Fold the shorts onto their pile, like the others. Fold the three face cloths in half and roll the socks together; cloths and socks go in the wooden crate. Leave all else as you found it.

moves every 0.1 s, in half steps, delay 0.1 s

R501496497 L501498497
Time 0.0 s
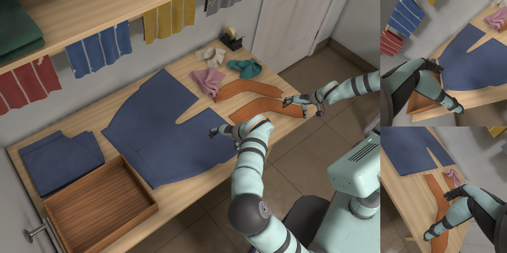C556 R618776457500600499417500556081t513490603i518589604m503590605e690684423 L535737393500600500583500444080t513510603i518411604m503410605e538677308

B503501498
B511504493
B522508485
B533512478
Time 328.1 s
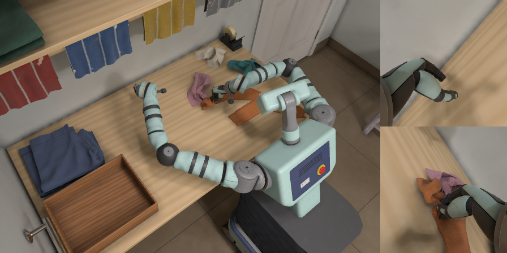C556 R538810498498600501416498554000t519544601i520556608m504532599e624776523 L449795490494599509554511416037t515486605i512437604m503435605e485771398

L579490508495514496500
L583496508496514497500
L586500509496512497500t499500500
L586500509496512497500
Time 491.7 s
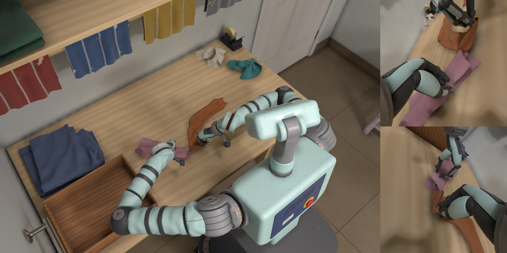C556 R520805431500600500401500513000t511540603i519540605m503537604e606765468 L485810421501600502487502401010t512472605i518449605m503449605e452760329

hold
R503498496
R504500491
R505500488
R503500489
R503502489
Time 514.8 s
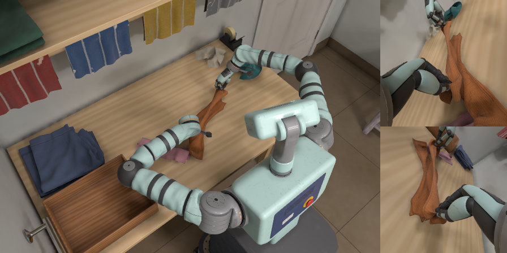C556 R543792501500600500411500454000t511534604i518537604m503541605e623735475 L509792441500600500495500400000t510465604i518461605m502457606e457741363

R482488505 L483490507
R477490508e464516501 L478490509
R474492511500500500500e459520499 L474492511501500502500
R472494512e453520500 L472496515
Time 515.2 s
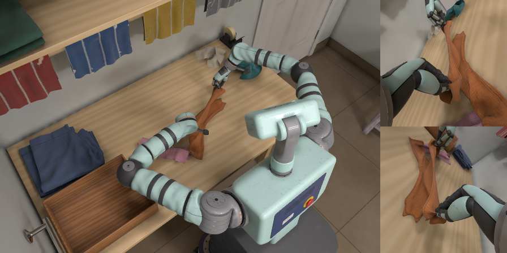C556 R539791503500600500411500454000t511534604i518537604m503541605e619736475 L505791443500600500495500400000t510465604i518461605m502457606e456740362

R469498514500500500500e446524496 L470500516
R473508514e450528495 L472506512500498500500
R481516507e461528494 L481514507
R496522497 L497522499
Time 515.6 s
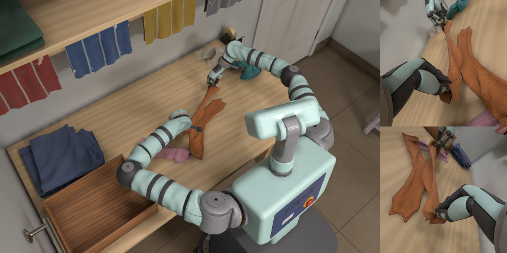C556 R533793507500600499411500454000t511534604i518537604m503541605e609741475 L499793446500600500496500400000t510465604i518461604m502457606e456741362

R511526492 L511526492
R524522485 L522524486
R529516482i496480487 L527518483
R527514483 L527514483
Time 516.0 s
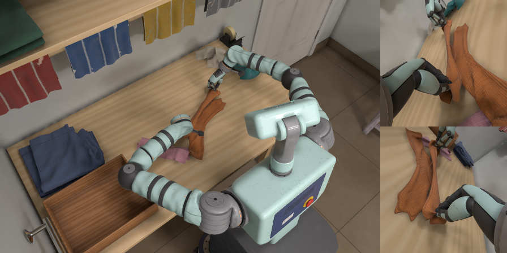C556 R535798505500600500411500454000t511534604i518537604m503541605e611745474 L502798445500600500496500400000t509465604i518461604m502457606e457745362

R524514485 L524514485
R520512487 L520512487
R517510489 L517510489
R509504491
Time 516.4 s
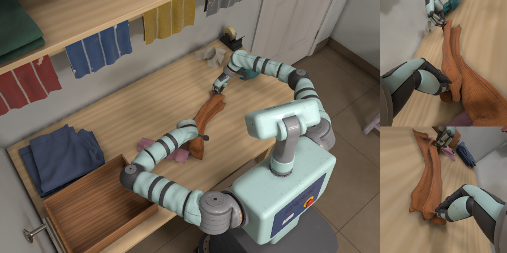C556 R540802503500600500411500454000t511534604i518537604m503541605e618746474 L507802442500600500496500400000t509465604i518461604m502457606e458748362

hold
L501498497
hold
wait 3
R506502495500496500500 L509502495
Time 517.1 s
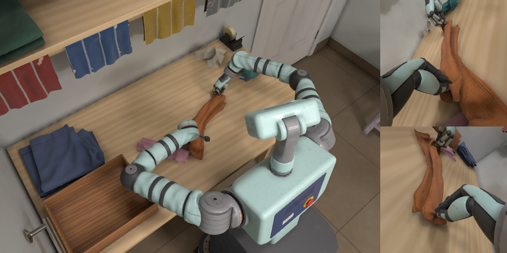C556 R541803502500600500411500454000t511534604i518537604m503541605e620747474 L507803442500600500496500400000t509465604i518461604m502457606e458748363

R511510490502490499500 L516508492500502500500
R516514487502488499500 L522512491
R518514486500488500500 L524514490
R516512487500488500500 L522512491
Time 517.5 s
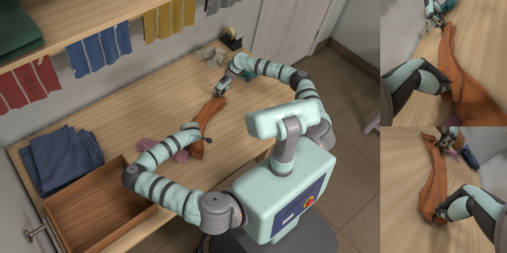C556 R543805501500600500414500449000t511534604i518537604m503541605e621748474 L510805441500600500495500400000t509465604i518461604m502457606e459750363

R514510488500488500500t507533481 L518508491502500499500
R509504491 L511502492
R502500495499498498500
hold
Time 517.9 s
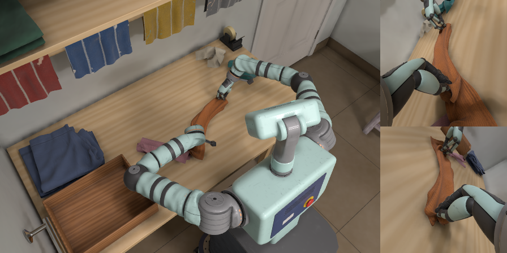C556 R546808499500600500418500442000t510534604i518536603m503541605e622749474 L514807439500600500495500400000t509465604i518461604m502457606e460753364

hold
R501496497t507532482i496482488 Li497521488
Rt505521490i498492495m501496497 Lt506479489i498511494m501507495
Rt503500498i500509501m501511500 Lt504502499i500492501m501491499
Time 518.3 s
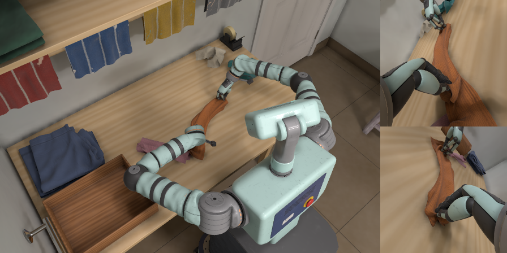C556 R546808499501600500419500442000t510534604i518536603m503541605e621749474 L514807439500600500495500400000t509465604i518461604m502457606e460753364

Rt502482501i500524502m501520501 Lt503519501i501478501m501483500
Rt503478501i500523502m501517500 Lt504522501i500478501m501480499
Rt503479501i499522500m500514500 Lt503520501i499480499m501486499
Rt501491500i499510500m500506500 Lt501508500i499491499m500494499
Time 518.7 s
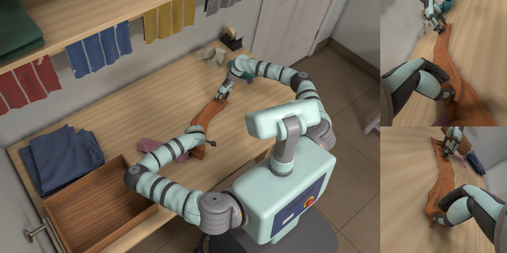C556 R546808499501600500418500442027t513519605i518558605m504559605e622749474 L514807439500600500495500400028t513481605i519441606m503439605e460753364

Rt500498500i500504500 Lt500502500i499497500m500499500
Ri500499500
Ri500499500
Li500501500
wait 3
R504474498501500502500 L500478496
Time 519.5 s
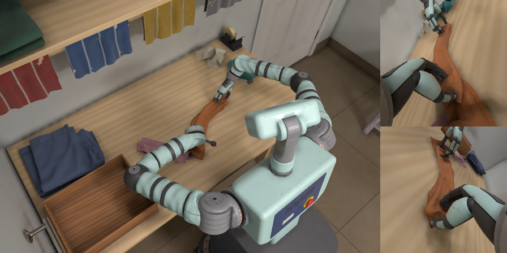C556 R546808499501600500418500442037t513514605i518564605m504564605e622749474 L514807439500600500495500400037t513486604i518436605m503436605e460753364

R504454500 L498458492
R508454503501498502500 L494450485
R512462505499498503500 L487450480498502501500
R516468510496498505500 L478452471
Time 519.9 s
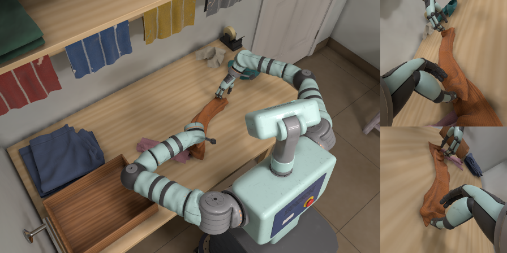C556 R547800500499600500419499441037t513514605i518564605m504564605e624746474 L513799437500600500495500400037t513486604i518436605m503436605e458748363

R521472514497498506500 L468452460500502500500
R524480517497498506500 L459458452500504500500
R525484518496498505500 L453466445
R525488518497498504500 L454476447500502500500
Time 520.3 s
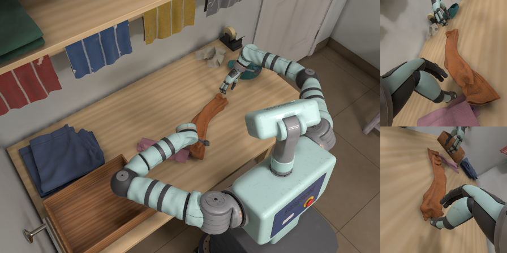C556 R552795503495600497420494441037t513514605i518564605m504564605e626745474 L505789429500600500493500400037t513486604i518436605m503436605e453740353

R523492517497498504500e495516498 L460484453
R514496510e493518499 L476492472
Le498490492
hold
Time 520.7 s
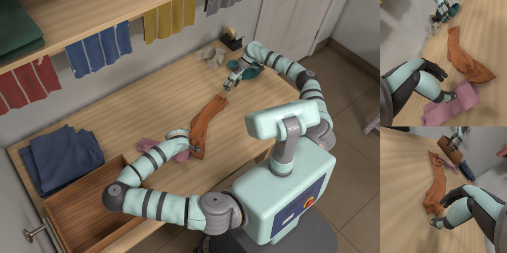C556 R556795507493600495421491440037t513514605i518564605m504564605e627747474 L498787421500600500492500400037t513486604i518436605m503436605e449736340

hold
hold
hold
R498496496 L500498496
R495496494 L497498495 B500498500
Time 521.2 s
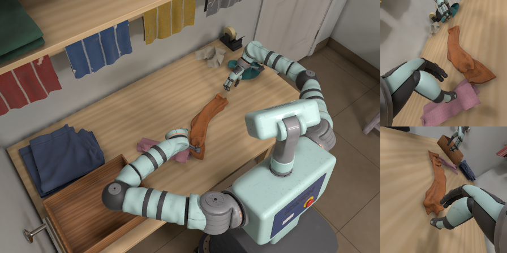C556 R556795507493600495421491440037t513514605i518564605m504564605e627747474 L498787421500600500492500400037t513486604i518436605m503436605e449735340

R493496490 L492498493 B500495500
R492496489 L490496489 B500493500
R489498488 L489496488 B500491500
R485498485 L484496486 B500489500
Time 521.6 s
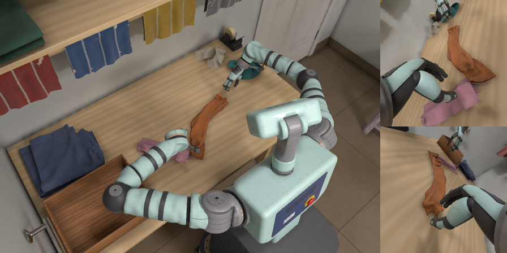C556 R555794506493600495421491440037t513514605i518564605m504564605e628747475 L498787420500600500492500400037t513486604i518436605m503436605e450734339

R482496482 L480498483 B500487500
R479496482 L481498481 B500486500
R478498480 L478498480 B500485500
R478498480 L478496480 B500485500
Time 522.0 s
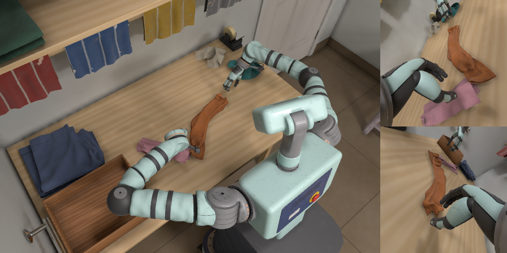C556 R555794506493600495421491440037t513514605i518564605m504564605e631747478 L498787421500600500492500400037t513486604i518436605m503436605e454733336

R478496480 L479496482 B500485500
R479496482 L479498482 B500486500
R480496483 L479498482 B500487500
R482496482 L482498482 B500488500
